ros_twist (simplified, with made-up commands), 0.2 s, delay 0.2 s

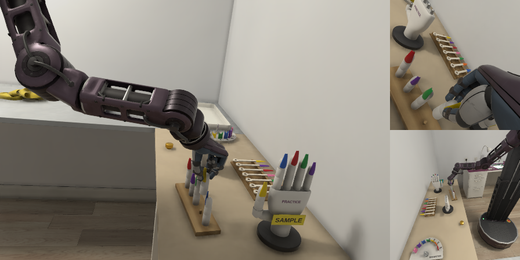R 0 -649 115, 5 -5 -100, 72 -69 8, 10, tips 13 27 104, 20 48 105, 5 51 105, -8 35 48, -18 34 43. Base. Camera -592 -642 424, 94 5 -33, 9 -99 12

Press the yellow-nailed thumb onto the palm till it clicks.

twist: {linear: {x: 0.180, y: 0.046, z: 0.121}, angular: {x: -0.01, y: -0.03, z: -0.30}}
gripper: {position: 0.000}
thumb: {thumb_x: 0.000, thumb_y: 0.000, thumb_z: 0.000}
index: {index_x: 0.000, index_y: 0.000, index_z: 0.000}
middle: {middle_x: 0.000, middle_y: 0.000, middle_z: 0.000}
ring: {ring_x: 0.000, ring_y: 0.004, ring_z: -0.005}
little: {little_x: 0.000, little_y: 0.000, little_z: 0.000}
cmd_vel: {linear: {x: 0.000, y: 0.000}, angular: {z: 0.00}}
